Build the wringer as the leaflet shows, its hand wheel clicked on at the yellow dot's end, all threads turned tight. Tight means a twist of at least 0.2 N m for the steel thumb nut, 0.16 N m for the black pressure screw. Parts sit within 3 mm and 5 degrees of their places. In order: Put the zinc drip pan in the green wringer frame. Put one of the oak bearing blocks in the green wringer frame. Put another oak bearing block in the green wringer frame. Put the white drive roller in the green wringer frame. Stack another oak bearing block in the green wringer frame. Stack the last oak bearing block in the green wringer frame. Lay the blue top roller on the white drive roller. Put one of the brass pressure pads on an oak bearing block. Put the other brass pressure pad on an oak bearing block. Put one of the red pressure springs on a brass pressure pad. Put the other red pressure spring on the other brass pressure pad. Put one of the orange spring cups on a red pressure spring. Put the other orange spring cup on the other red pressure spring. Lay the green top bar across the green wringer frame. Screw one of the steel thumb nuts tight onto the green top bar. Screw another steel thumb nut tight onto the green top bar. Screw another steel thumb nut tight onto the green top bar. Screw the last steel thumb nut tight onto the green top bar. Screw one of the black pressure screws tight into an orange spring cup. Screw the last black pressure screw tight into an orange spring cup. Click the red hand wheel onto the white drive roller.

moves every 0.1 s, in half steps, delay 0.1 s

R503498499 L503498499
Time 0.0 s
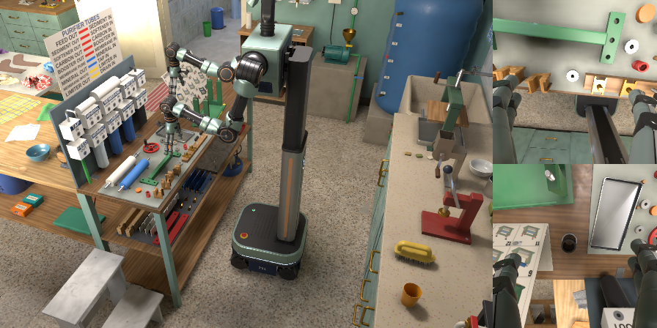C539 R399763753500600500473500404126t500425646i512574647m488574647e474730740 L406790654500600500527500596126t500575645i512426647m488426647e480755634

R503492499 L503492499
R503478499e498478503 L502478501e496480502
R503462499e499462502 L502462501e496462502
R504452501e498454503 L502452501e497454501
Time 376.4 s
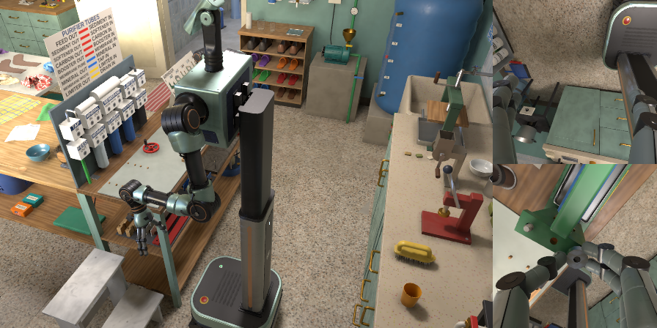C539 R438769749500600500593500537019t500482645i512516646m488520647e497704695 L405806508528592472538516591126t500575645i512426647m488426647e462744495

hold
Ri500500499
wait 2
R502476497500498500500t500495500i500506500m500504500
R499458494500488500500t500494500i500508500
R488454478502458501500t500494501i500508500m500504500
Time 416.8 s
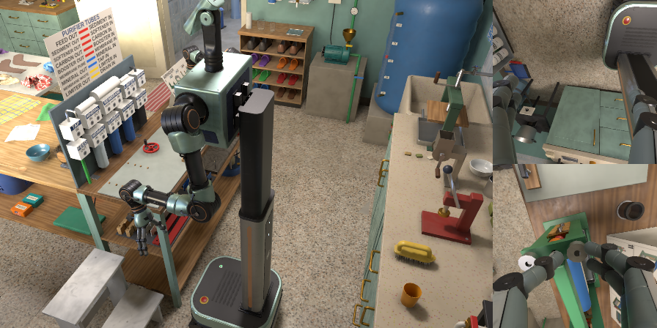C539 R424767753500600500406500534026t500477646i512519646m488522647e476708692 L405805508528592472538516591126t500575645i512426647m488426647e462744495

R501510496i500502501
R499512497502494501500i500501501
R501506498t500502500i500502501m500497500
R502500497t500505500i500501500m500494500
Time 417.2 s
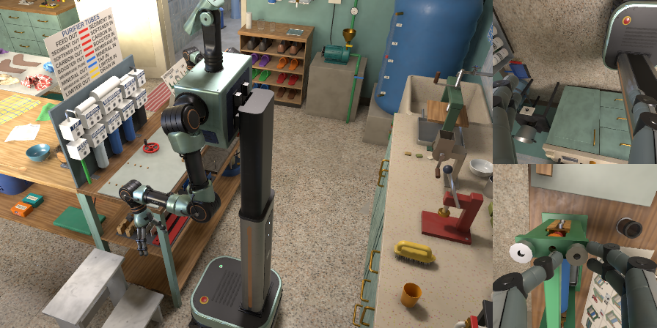C539 R424769753500600501401500513028t500477646i512522647m488522647e476708692 L405806508529592472538516591126t500575645i512426647m488426647e462744495

hold
Rt500505500m500494500
Rt500505500m500499499
Rt500505500m500499499
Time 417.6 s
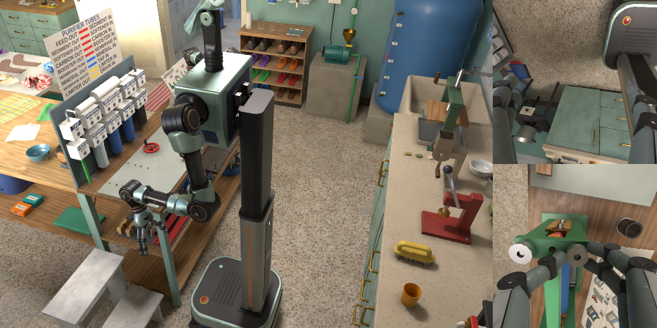C539 R424769753500600501401500513020t500482646i512522646m488517647e476709692 L405806508528592472538516591126t500575645i512426647m488426647e462744495

Rt500507497i500494498m500492497
Rt500516492i500486496m500484494
Rt500525486i500479492m500476490
Rt500522488i500483494m500479491
Rt500521490m500481493
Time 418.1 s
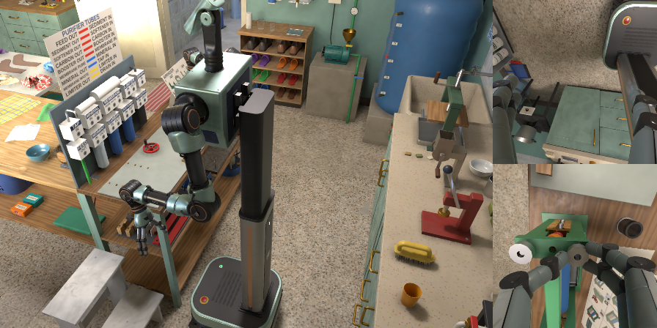C539 R424769753500600501401500514016t500485645i512520646m488516646e476709692 L405806508528592472538516591126t500575645i512426647m488426647e462744495

Ri500485495
hold
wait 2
R501496496500516500500
R501494496498534499500
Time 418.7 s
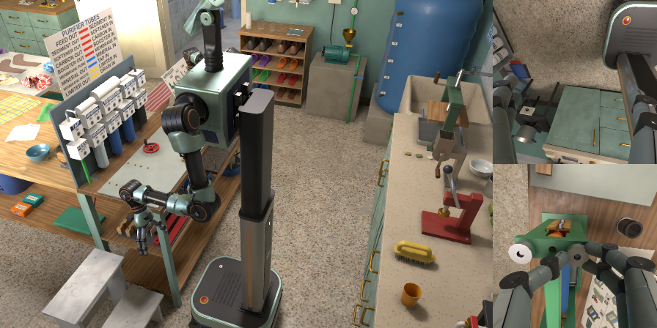C539 R424769753500600501401499515015t500485645i512519646m488515647e476709692 L405805508528592472538516591126t500575645i512426647m488426647e462744495

R501494496500540500500
R499496494500540500500
R501494496500538500500t500523488i500484494m500481491
R501494496500538500500
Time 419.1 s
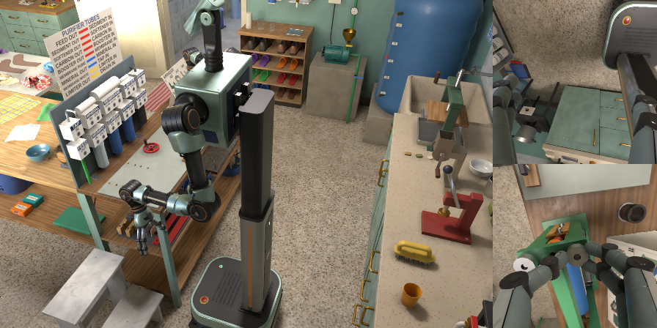C539 R424769753500600500410500543015t500485645i512519646m488515647e476709692 L405805508528592472538516591126t500575645i512426647m488426647e462744495

R501496496500540500500t500526486i500481493m500478490
R501494496500540500500t500521490i500485495m500482493
R499494494500538500500t500524487i500483493m500480491
R499494497500538500500t500523488i500484494m500481492
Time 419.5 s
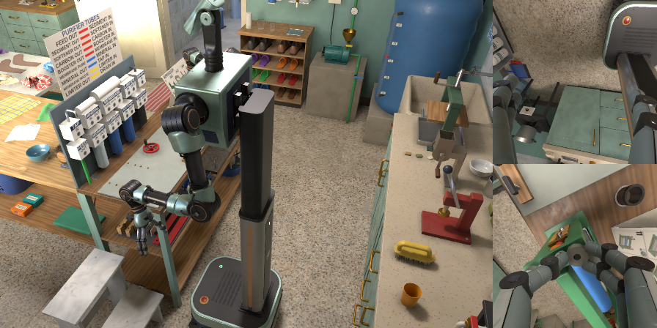C539 R424769753500600500426500567015t500485645i512519646m488515647e475709692 L405806508528592472538516591126t500575645i512426647m488426647e462744495

R499494497502540501500t500526486i500481493m500478490
R499494497502540501500t500528484i500479492m500476489
R499494497500538500500t500530483i500478491m500475488
R499494497500538500500
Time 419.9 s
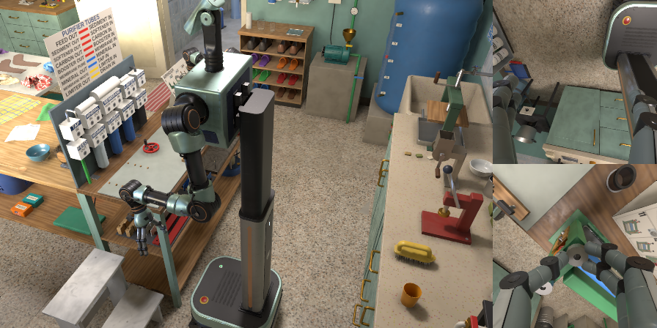C539 R424769753500600500448500586015t500485645i512519646m488515646e476709692 L405805508528592472538516591126t500575645i512426647m488426647e462744495

R499494497500538500500
R498494499502540501500
R498494499502540501500
R498494499500538500500
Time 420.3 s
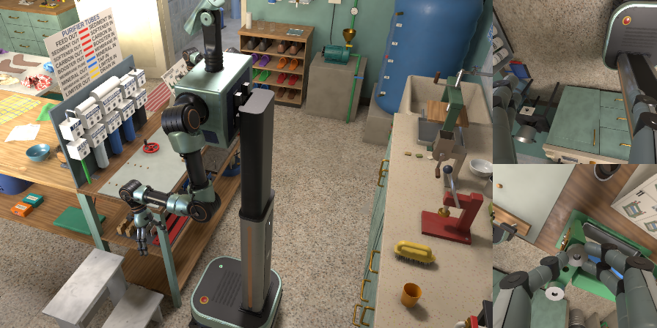C539 R424769752500600500476500597015t500485645i512519646m488515646e475709692 L405805508528592472538516591126t500575645i512426647m488426647e462744495

R498494499500538500500
R498494499502538501500
R498494499502524501500
hold
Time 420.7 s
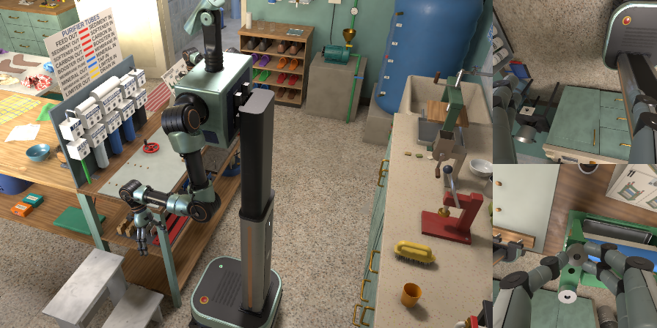C539 R424769752500600500502500600015t500485645i512518646m488515646e475709692 L405805508528592472538516591126t500575645i512426647m488426647e462744495

hold
R499498497500500500500
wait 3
Rt500526486i500482493m500479491
Rt500511496i500492498m500491497
Rt500499500i500501500m500501500
Rt500498500i500502500m500502500
Rt500497500i500503500m500502500
Rt500497500i500504500m500503500
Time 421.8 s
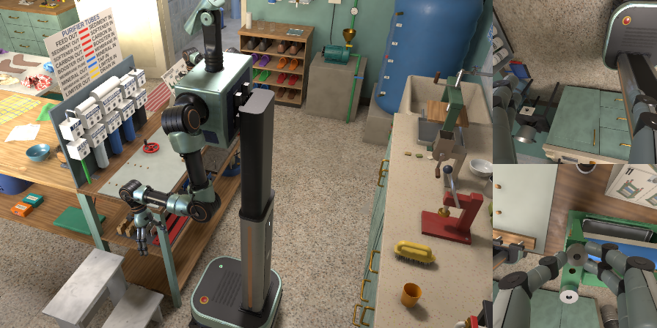C539 R424769752501600500503500600019t500482645i512520646m488517647e475709692 L405806508528592472538516591126t500575645i512426647m488426647e462744495

R502498497t500497500m500503500
Ri500501500
Rt500498500i500498500m500502500
Rt500498500i500498500m500502500
R502496497500498500500t500499500m500501500
